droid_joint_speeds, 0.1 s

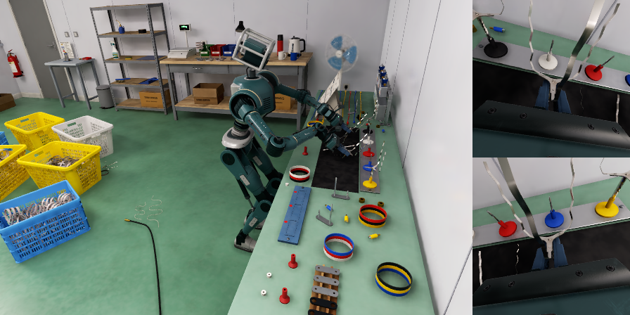R joints 58 39 -72 103 17 -66 67, 600 -158 81, 80 1 -60, 3 -100 2, 10. L joints 58 38 -73 103 17 -69 70, 598 147 83, 80 0 -60, 0 -100 1, 10. Torso joints 361. Base. Camera 579 -1750 887, -32 82 -47, 94 34 -6

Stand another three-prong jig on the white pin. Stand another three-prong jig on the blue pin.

[-0.19, -0.21, 0.02, -0.35, -1.06, 0.35, 0.48, 1.00, -0.14, -0.16, -0.03, -0.36, -0.92, 0.45, 0.33, 1.00, 0.009, 0.000, 0.000, 0.00]
